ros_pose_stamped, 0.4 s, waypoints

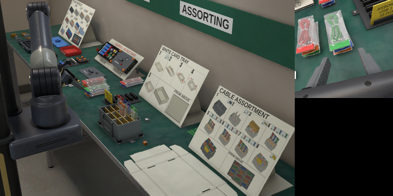R 352 447 83, 72 -4 -69, -5 -100 1, 58. Base. Camera -358 -1503 1000, 45 78 -44, 86 -51 0
pose: {position: {x: 0.3516, y: 0.4467, z: 0.0829}, orientation: {x: 0.918, y: -0.020, z: 0.395, w: 0.013}}
gripper: {position: 0.0585}
base: {forward: 0.0000, left: 0.0000, turn_left: 0.000}

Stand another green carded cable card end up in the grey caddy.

pose: {position: {x: 0.3556, y: 0.4496, z: 0.0786}, orientation: {x: 0.914, y: -0.018, z: 0.405, w: 0.010}}
base: {forward: 0.0000, left: -0.0001, turn_left: 0.000}
